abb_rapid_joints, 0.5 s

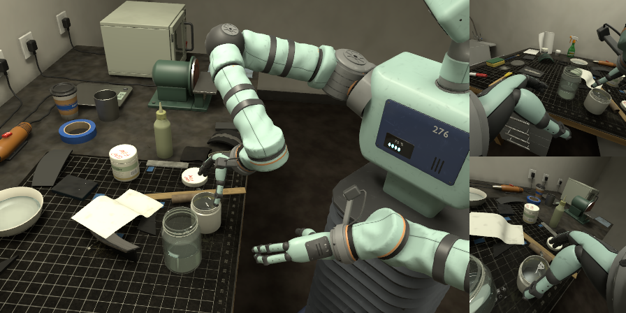R joints 101 62 -98 120 -154 138 -38, 446 -274 120, 40 -14 -91, -33 -94 0, 81, tips 13 -15 101, 18 93 102, 4 94 103. L joints 90 52 -90 121 34 -38 150, 446 -51 136, -11 -77 -62, -99 14 0, 81, tips 13 10 103, 18 -89 104, 4 -89 105. Torso joints 275. Camera 830 256 687, -53 -61 -59, -77 64 3
T_ROB_R: MoveAbsJ [101.0,61.7,-98.4,119.5,-153.7,137.5,-38.3], vmax, fine, tool0;
T_ROB_R: g_MoveTo 80.6;
T_ROB_R: Set_thumb [13.1,-15.0,101.2];
T_ROB_R: Set_index [17.8,93.2,102.2];
T_ROB_R: Set_middle [3.5,93.7,103.5];
T_ROB_L: MoveAbsJ [90.3,52.2,-90.2,121.1,33.9,-38.4,150.1], vmax, fine, tool0;
T_ROB_L: g_MoveTo 80.6;
T_ROB_L: Set_thumb [12.8,10.3,103.0];
T_ROB_L: Set_index [17.9,-89.2,104.1];
T_ROB_L: Set_middle [3.8,-89.1,105.4];
Set_torso [274.7];

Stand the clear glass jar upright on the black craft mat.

T_ROB_R: MoveAbsJ [101.0,61.0,-99.0,118.8,-152.7,137.1,-37.0], vmax, fine, tool0;
T_ROB_R: g_MoveTo 80.5;
T_ROB_R: Set_thumb [13.2,-14.8,101.3];
T_ROB_R: Set_index [17.8,93.2,101.8];
T_ROB_R: Set_middle [3.6,93.9,103.4];
T_ROB_L: MoveAbsJ [90.6,52.3,-90.2,121.2,34.1,-38.5,150.1], vmax, fine, tool0;
T_ROB_L: g_MoveTo 80.0;
T_ROB_L: Set_thumb [13.0,11.1,103.2];
T_ROB_L: Set_index [17.8,-89.4,104.6];
T_ROB_L: Set_middle [3.8,-89.3,105.4];
Set_torso [273.4];
